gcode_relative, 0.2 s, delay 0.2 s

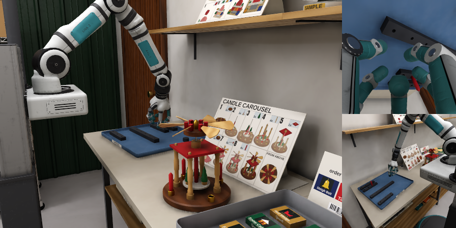R 557 204 119, 1 41 -91, 25 89 39, 43, tips 0 -39 147, 23 -7 146, 17 23 147, 13 -17 93, -23 -8 147. Base. Camera -14 -1262 506, 39 89 -22, 91 -41 -2

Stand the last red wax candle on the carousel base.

G91 G1 X24.1 Y48.4 Z2.6 A2.8 B-1.0 C7.5 S43.1
